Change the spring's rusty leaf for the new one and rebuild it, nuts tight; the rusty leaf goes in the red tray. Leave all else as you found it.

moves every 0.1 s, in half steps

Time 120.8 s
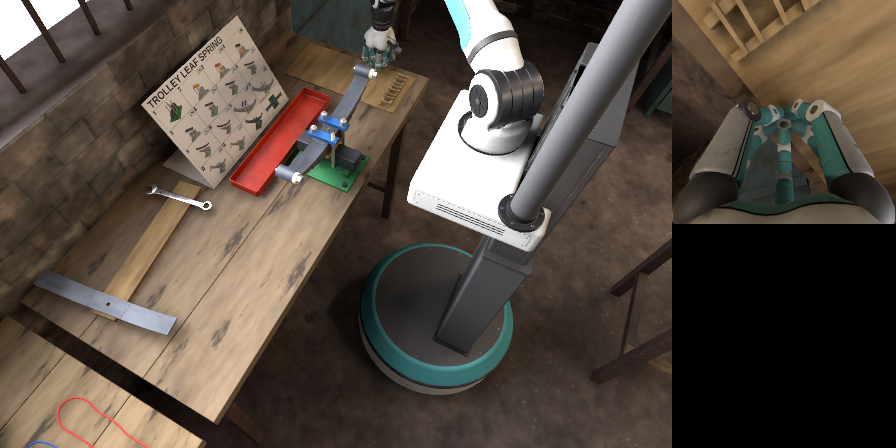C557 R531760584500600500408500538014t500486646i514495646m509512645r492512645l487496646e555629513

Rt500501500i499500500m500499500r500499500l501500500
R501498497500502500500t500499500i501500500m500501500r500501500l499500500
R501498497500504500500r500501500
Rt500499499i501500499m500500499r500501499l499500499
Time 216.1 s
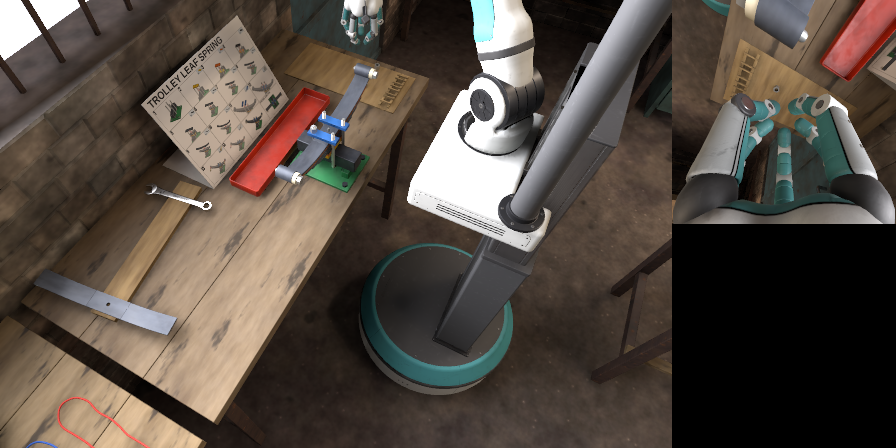C557 R513706548500600501446499584028t500479646i521493647m513518646r488518646l479493647e556585476

R462488407498582501500
R460496408498582501500
R461498410498582501500
R463498409498582501500
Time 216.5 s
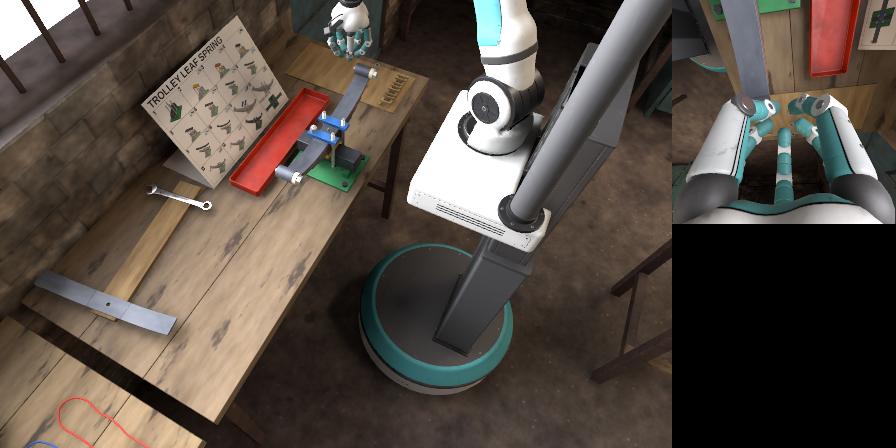C557 R503705528500600500505500600028t500479646i521493647m513518646r488518646l479493647e555580465

R465498410498582501500
R465498410500580500500
R463498411501580502500
R461500412499580503500
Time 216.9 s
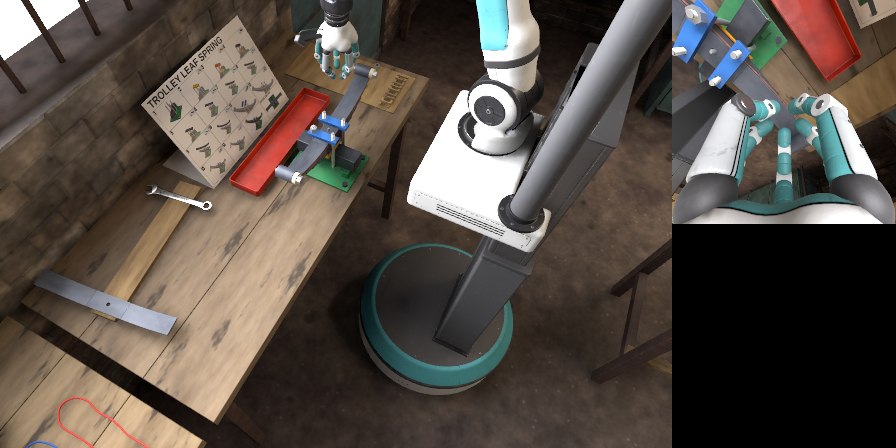C557 R495705508500600501562499579028t500479646i521493647m513518646r488518646l479493647e555578457

R464500413498580501500
R465500415498578501500
R467502414498578501500
R467506414498576501500
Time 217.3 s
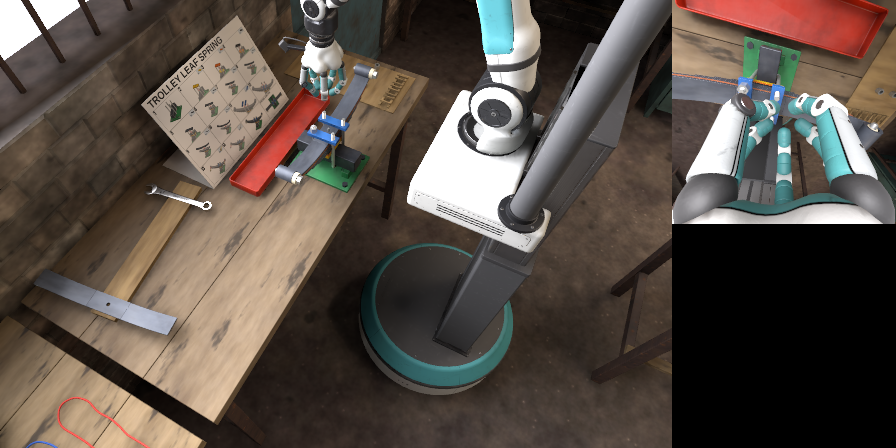C557 R486706488500600500595499530028t500479646i521493647m513518646r488518646l479493647e553577450

R470524424501568502500
R474548437501558502500
R485560461498538501500
R495558487498516501500
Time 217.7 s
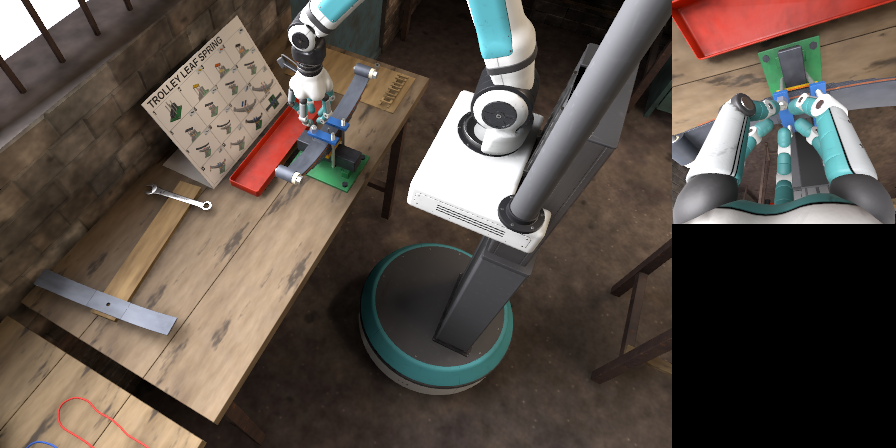C557 R480715475501600501599500488028t500479646i521493647m513518646r488518646l479493647e546579448

R503548501
R505536502
R504520501
hold
